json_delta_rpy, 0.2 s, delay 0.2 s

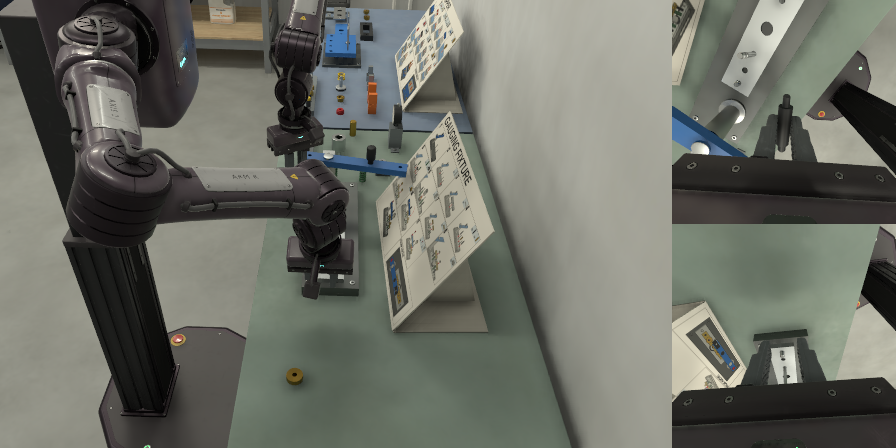R 396 -250 997, 1 33 -94, -100 3 0, 30. L 328 50 1023, 0 1 -100, -88 -47 0, 15. Base. Camera 416 -1001 1754, 0 77 -64, 100 2 3

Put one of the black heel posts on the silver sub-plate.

{"right": {"position": {"x": -0.1, "y": -6.8, "z": -4.9}, "rotation": {"roll": 1.7, "pitch": 0.0, "yaw": -0.1}}, "left": {"position": {"x": -4.6, "y": -40.3, "z": -32.7}, "rotation": {"roll": 0.2, "pitch": -0.2, "yaw": -8.2}, "grip": 0.00}}
